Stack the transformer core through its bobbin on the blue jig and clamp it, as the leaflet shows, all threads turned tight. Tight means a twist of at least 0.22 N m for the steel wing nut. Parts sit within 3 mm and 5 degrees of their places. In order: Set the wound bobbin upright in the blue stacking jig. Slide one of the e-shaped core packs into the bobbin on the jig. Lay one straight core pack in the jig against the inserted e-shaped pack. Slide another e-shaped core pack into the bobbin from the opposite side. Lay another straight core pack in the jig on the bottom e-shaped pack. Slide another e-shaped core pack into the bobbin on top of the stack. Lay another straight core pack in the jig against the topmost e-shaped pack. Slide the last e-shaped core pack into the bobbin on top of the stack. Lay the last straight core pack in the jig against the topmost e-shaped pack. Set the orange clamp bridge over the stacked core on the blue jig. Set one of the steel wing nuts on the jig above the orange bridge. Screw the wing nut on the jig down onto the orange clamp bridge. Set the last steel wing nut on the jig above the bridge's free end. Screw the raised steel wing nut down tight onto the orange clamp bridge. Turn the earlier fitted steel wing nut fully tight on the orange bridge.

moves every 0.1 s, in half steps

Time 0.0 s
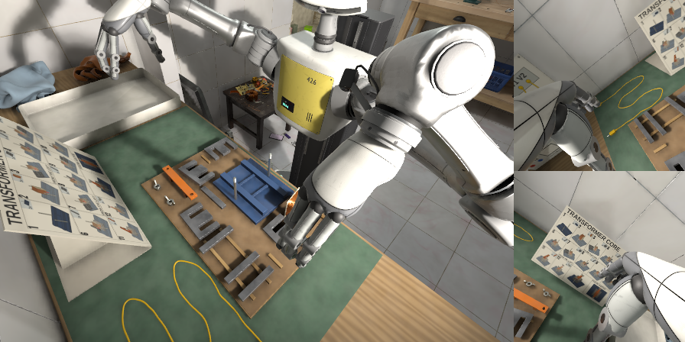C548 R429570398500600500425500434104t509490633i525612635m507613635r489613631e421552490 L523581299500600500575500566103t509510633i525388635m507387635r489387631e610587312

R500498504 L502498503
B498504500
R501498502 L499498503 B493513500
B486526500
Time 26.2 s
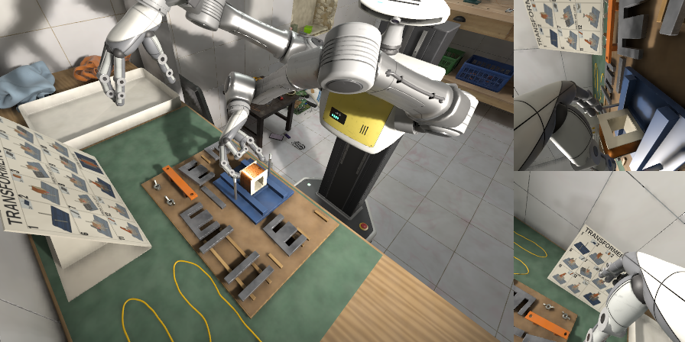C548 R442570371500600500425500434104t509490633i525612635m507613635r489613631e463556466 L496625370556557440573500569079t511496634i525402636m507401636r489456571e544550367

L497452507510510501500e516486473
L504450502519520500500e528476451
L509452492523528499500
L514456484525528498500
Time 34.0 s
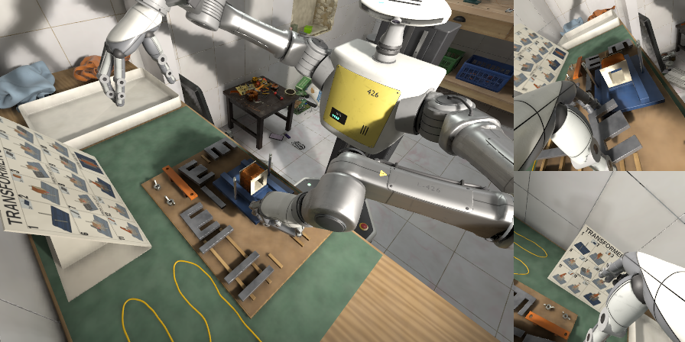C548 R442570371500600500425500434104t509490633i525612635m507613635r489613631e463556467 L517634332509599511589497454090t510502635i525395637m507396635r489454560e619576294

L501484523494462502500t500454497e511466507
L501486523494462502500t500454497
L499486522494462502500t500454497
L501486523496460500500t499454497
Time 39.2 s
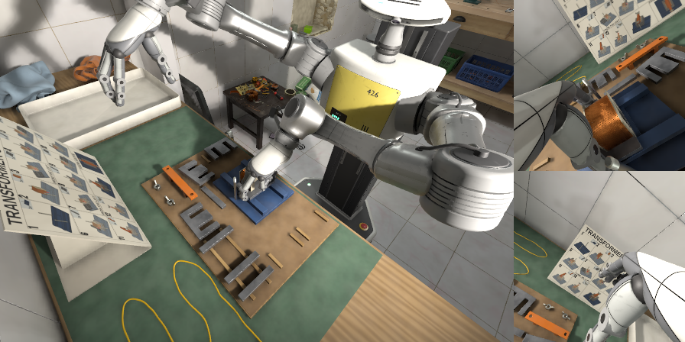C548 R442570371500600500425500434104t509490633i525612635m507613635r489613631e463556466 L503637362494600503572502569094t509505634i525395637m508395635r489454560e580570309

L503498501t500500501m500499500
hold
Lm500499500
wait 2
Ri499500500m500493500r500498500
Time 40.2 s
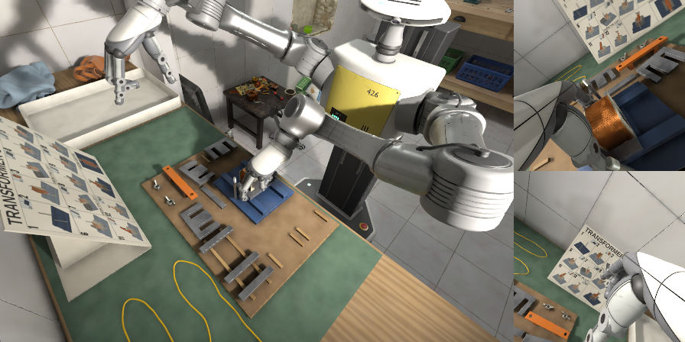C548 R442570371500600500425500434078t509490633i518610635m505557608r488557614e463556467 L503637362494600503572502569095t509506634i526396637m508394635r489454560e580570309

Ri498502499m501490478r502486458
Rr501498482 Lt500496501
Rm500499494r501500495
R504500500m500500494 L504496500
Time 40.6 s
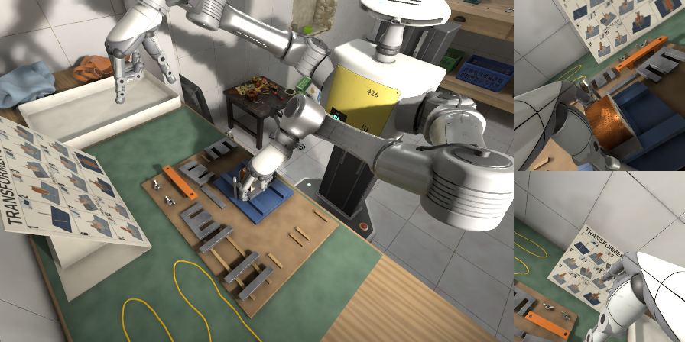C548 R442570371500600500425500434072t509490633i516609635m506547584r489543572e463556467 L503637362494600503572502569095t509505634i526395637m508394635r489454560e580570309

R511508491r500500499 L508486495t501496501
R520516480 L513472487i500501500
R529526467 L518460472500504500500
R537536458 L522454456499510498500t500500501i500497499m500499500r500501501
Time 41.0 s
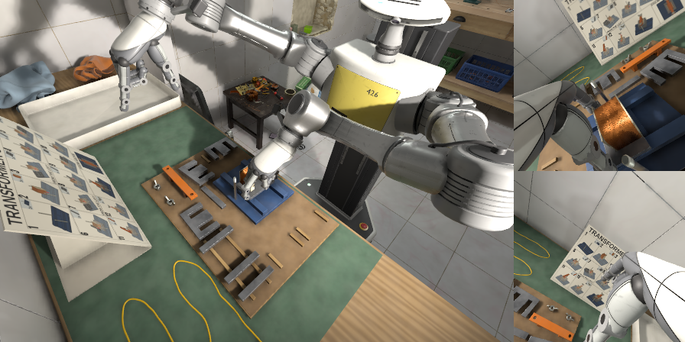C548 R445573368500600500425500434072t509490633i516609635m506547580r489543572e463557464 L505632359495600503573502568089t510502635i526400638m508394635r489454560e584567307

R545546448 L527456434497518499500t499504499i500492498m500495500r500502505
R551552442 L532462416497522499500t499505499i500490498m499495500r500501506e606488462
R557556436498500501500 L537466405499524498500t499505499i500490498m499497500r500501506e615494465
R558558435 L536466404499526498500r500501506e615498472
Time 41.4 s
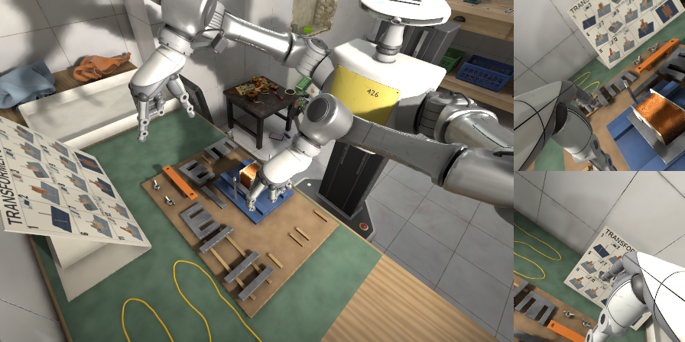C548 R455584355500600500425500434072t509490633i516609635m506547580r489543572e463560455 L511624343496600502582502557100t509507634i526391636m507389635r489455566e605564300

R556560436 L536468404497526499500e609500481
R555560437500502500500 L536468404497526499500r500501503e602498490
R555560437 L533468403497526499500
R555558437 L533468403499526498500r500500501
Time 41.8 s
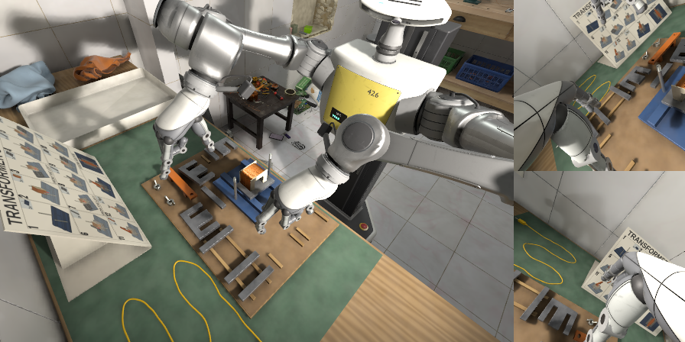C548 R466597342499600500424500435072t509490633i516609635m506547580r489543572e466564442 L519618322497600501592502540103t509509633i526390636m507389635r489457571e627564298

R555558437498500501500 L534466405499526498500
R553560438 L534466405497526499500
R554560440 L532468409497526499500
R554558440 L531470414497524499500
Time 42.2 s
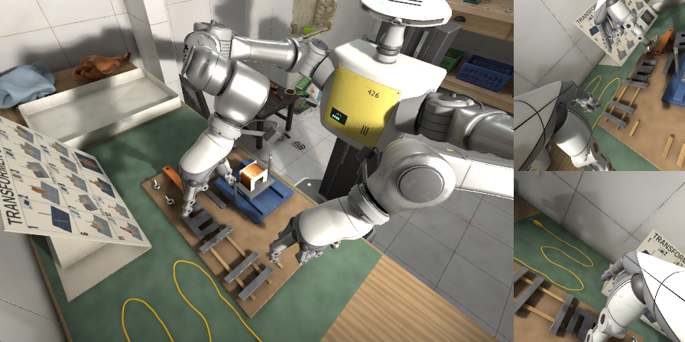C548 R478610328499600500424500435072t509490633i516609635m506547580r489543572e471569428 L526612301498600501598501521103t509509633i526390636m507389635r489457571e640563298

R553558438498502501500 L525474427497520499500e517496504
R553558438 L522478441499518498500
R552556441 L515482457499514498500
R548554446 L511488472497508499500
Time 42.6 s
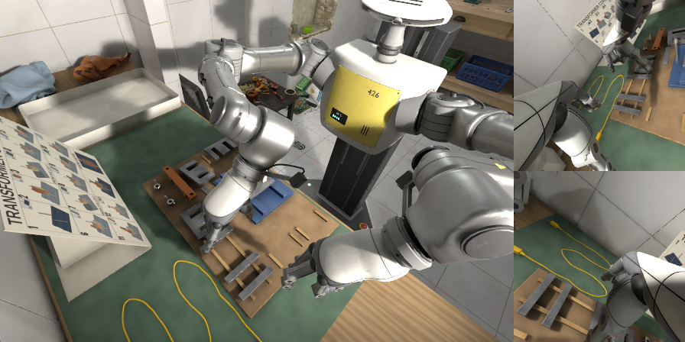C548 R489623314499600500424499435072t509490633i516609635m506547580r489543572e480575414 L530607288499600501600501508103t509509633i526390636m507389635r489457571e644563299

R539548457 L506492487497504499500
R529542467
R517532482
R509524492
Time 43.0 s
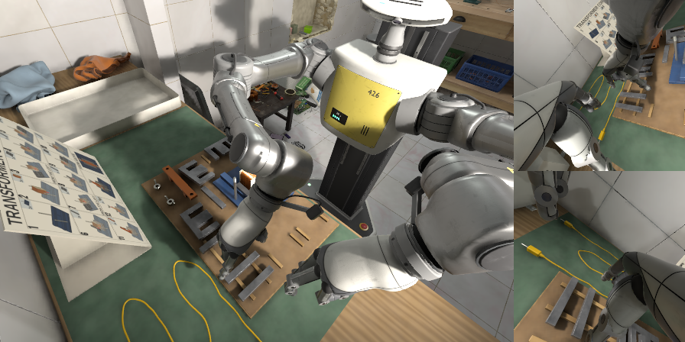C548 R495632306499600500424499435072t509490633i516609635m506547580r489543572e486580406 L531607286499600500600501506103t509509633i526390636m507389635r489457571e644563299

R504514500
hold
hold
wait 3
R498496504
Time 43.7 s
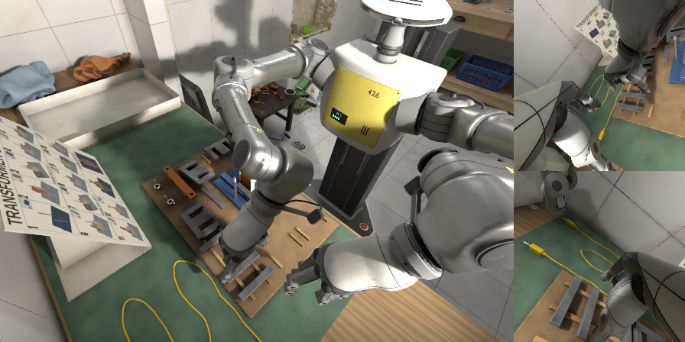C548 R496634305499600500424499435072t509490633i516609635m506547580r489543572e486581405 L531607286499600500600501506103t509509633i526390636m507389635r489457571e644563299

R496496505
hold
R500498504
hold
R500500504 L499498503
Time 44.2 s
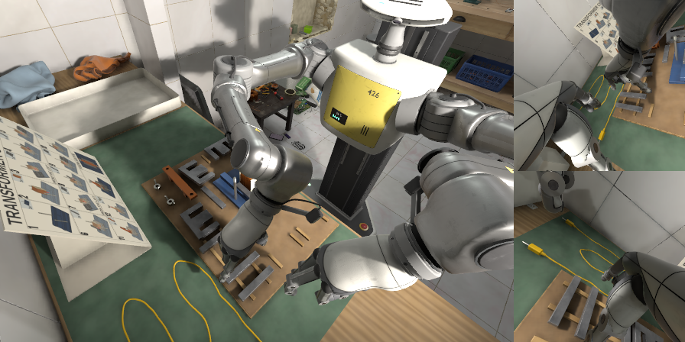C548 R495634306499600500424499435072t509490633i516609635m506547580r489543572e486581406 L531607286499600500600501506103t509509633i526390636m507389635r489457571e644563299

R498510504
R495524503497502499500
R495532503
R498532504
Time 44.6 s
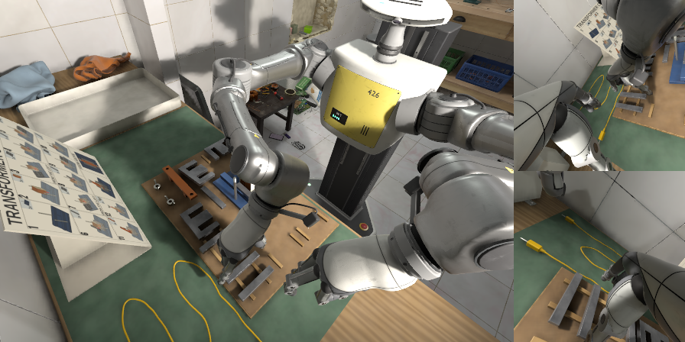C548 R494638306499600499423498436072t509490633i516609635m506547580r489543572e485583406 L531607286499600500600501506103t509509633i526390636m507389635r489457571e644563299

R500526504
R502518503 L500496504
R499508503
R499502503
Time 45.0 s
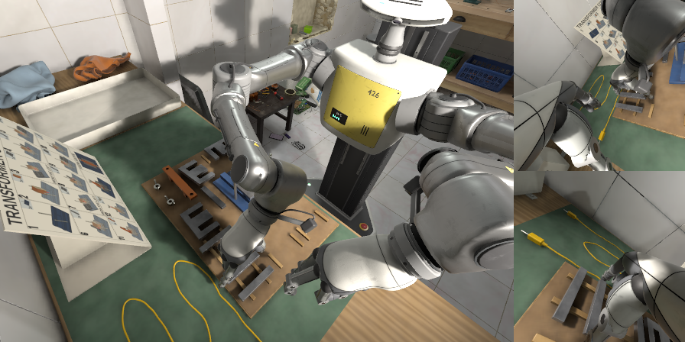C548 R495643306499600499423498436072t509490633i516609635m506547580r489543572e485585406 L531606286499600500600501506103t509509633i526390636m507389635r489457571e644563299

hold
hold
Rt501504501i500499500
R499500503t501507501i500496501
Ri500497500
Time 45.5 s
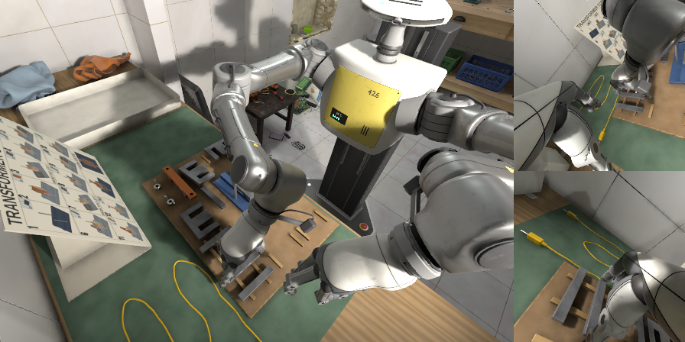C548 R494643306499600499423498436067t509493634i517606636m506547580r489543572e485585406 L531606286499600500600501506103t509509633i526390636m507389635r489457571e644563299

Rt500501500i500504499
Rt500506501i500499500m500500499r500500499
Rt500511502i500493501m500500496r500500497
Rt500513502i500489502r500500497
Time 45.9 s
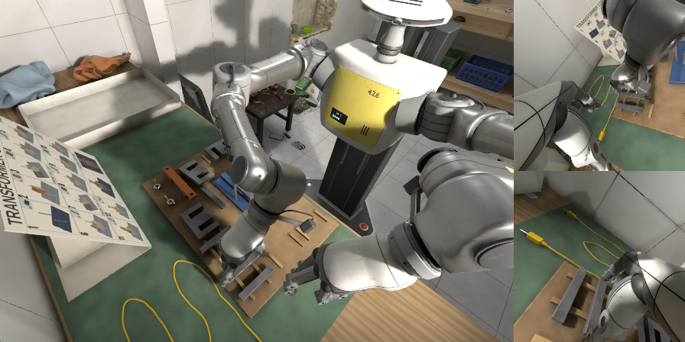C548 R494643306499600499423498436064t510496634i517605636m506547579r489543570e485585406 L531606286499600500600501506103t509509633i526390636m507389635r489457571e644563299

Rt500512502m500500497r500500497
Rt500514501i500488502m501500497r500500497
Rt500513501m501500497r500500497
Rt500513501m500500497r500500497
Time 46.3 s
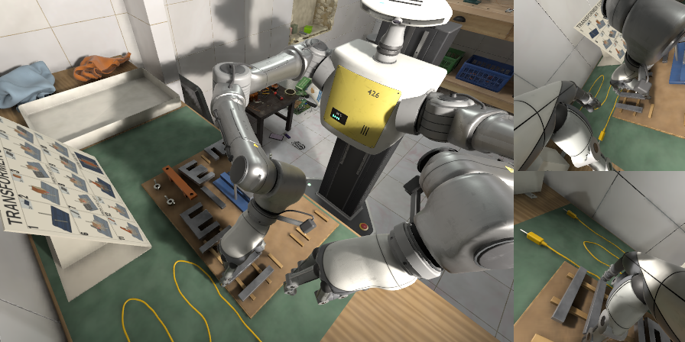C548 R494643306499600499423498436063t510497634i517605636m507547574r489543566e485585406 L531606286499600500600501506103t509509633i526390636m507389635r489457571e644563299

Rt500513501m500500497r500501497
Rt500513501m500500497r500501497
Rt500513501m500500497r500501497
R499496503t499513502m500500497
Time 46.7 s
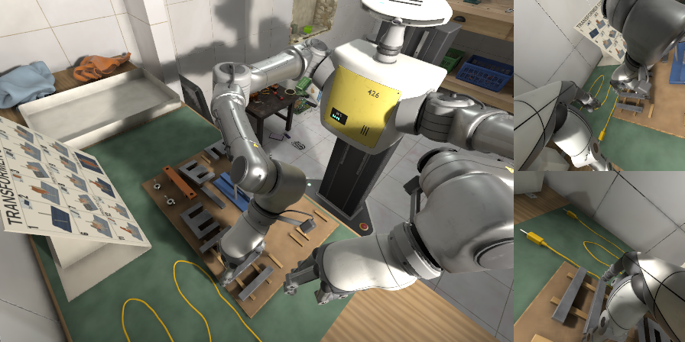C548 R494643306499600499423498436063t510497634i517605636m507547570r489544562e485585406 L531606286499600500600501506103t509509633i526390636m507389635r489457571e644563299

R501488502t499513502m500501498r500501498
R501476502t499513502m500501498
R500462504t499513501r500502499
R500448507t499513501
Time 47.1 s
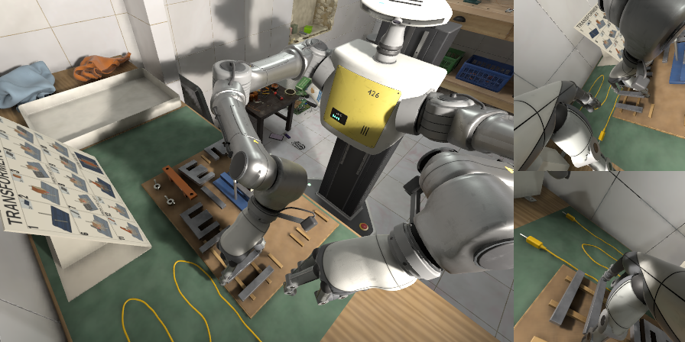C548 R494640306499600499423498436063t510497634i517605636m507548568r489546560e485583406 L531606286499600500600501506103t509509633i526390636m507389635r489457571e644563299

R501436513t499513501e499478506
R502428525t499513501
R500428549t499513501
R499434574t499513501
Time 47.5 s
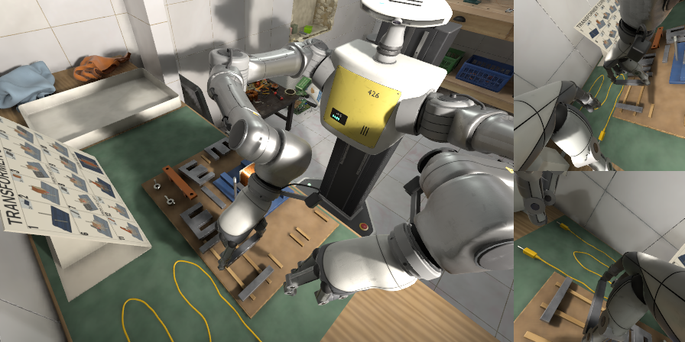C548 R494626311499600498423498436063t510497634i517605636m507548567r489547560e482576410 L531606286499600500600501506103t509509633i526390636m507389635r489457571e644563299

R498452594t499513501
R497464604t499513501
R497472608504500500500t499513501
R498474610t499512501
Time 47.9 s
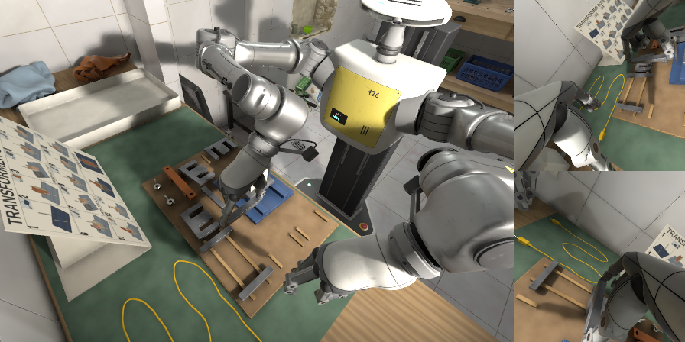C548 R494618331498600498423497436063t510497634i517605636m507548567r489547560e472570426 L531606286499600500600501506103t509509633i526390636m507389635r489457571e644563299

R500476609t499513501
R500476612t499513502
R499476612t499513502
R500482609503500501500t499513501
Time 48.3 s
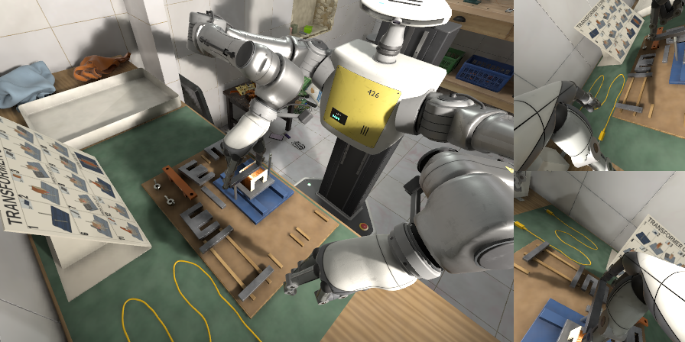C548 R494613354498600498423498436063t510497634i517605636m507548567r489547560e465566443 L531606286499600500600501506103t509509633i526390636m507389635r489457571e644563299

R500506602t499513501
R500532590t499513501
R501558561t499513501
R500572531503500498500t499513501
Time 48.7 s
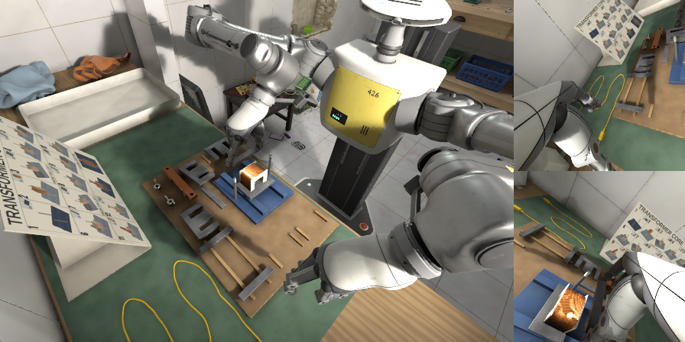C548 R494619371497600498424497436063t510497634i517605636m507548567r489547560e461567457 L531606286499600500600501506103t509509633i526390636m507389635r489457571e644563299

R502570511t499513501
R502558503t499513501
R504542502t498513501
R504530502t498513501
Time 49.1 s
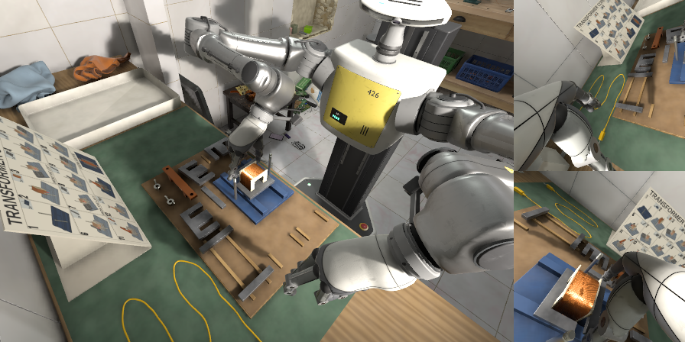C548 R494632372498600500423499436063t510497634i517605636m507548567r489547560e459574456 L531607286499600500600501506103t509509633i526390636m507389635r489457571e644563299

R501516502t498513501
Rt498513501
Rt498513501
Rt498513501
Rt498513501
R501500502t498513501
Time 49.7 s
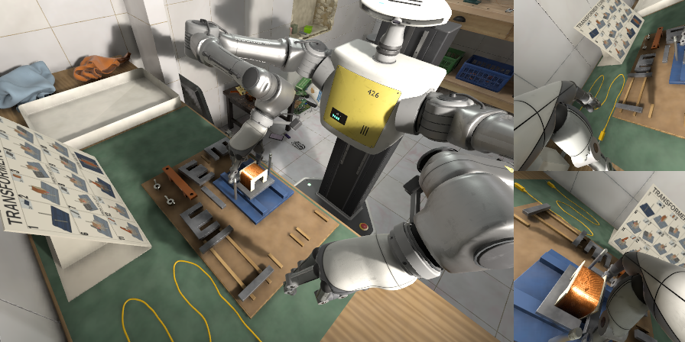C548 R494634372498600500423499436063t510497634i517605636m507548567r489547560e459575455 L531606286499600500600501506103t509509633i526390636m507389635r489457571e644563299

R500504500t498513501
R500508500t498513501
R500510500t498513501
R502508499498498501500t498513501
